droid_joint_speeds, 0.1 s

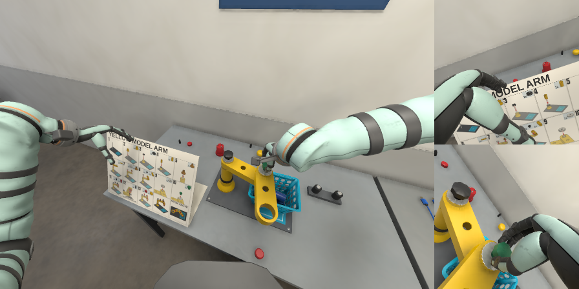R joints 111 66 -102 138 85 -86 133, 403 -146 263, -1 1 -100, 99 -11 -1, 21, tips 13 23 104, 20 56 105, 6 58 105. L joints 23 49 20 122 114 -121 75, 419 309 309, -3 -42 -91, -100 9 0, 81, tips 13 10 103, 18 -89 104, 3 -90 105. Torso joints 300. Base. Head 2 40. Camera 114 3 632, 72 2 -70, 3 -100 0

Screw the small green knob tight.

[0.54, -0.58, -0.43, -0.32, 0.90, -0.38, 1.43, 0.93, 0.002, -0.040, 0.019, 0.006, 0.021, 0.010, 0.003, 0.011, 0.009, 0.00, 0.00, 0.00, 0.00, 0.00, 0.00, 0.00, 0.00, 0.000, 0.000, 0.000, 0.000, 0.000, 0.000, 0.000, 0.000, 0.000, 0.001, 0.000, 0.000, 0.00, 0.00, 0.00]
